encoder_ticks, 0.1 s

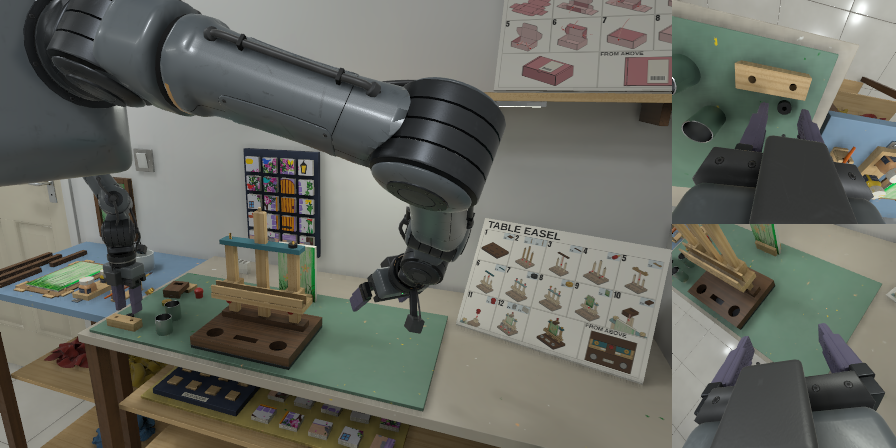R joints 59 64 -94 96 -23 16 50, 487 -238 204, 28 68 -68, 93 -38 0, 94. L joints 59 71 -124 106 -29 -24 -41, 226 410 44, 0 0 -100, -43 90 0, 44. Torso joints 605. Base. Camera -152 -757 605, 68 68 -29, 71 -71 0
2718,2782,977,3142,1788,2225,2612,94,2715,2860,642,3254,1720,1776,1585,44,605,0,0,2048

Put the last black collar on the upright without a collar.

2719,2783,977,3145,1786,2225,2613,94,2672,2835,665,3217,1740,1782,1578,44,604,0,0,2048
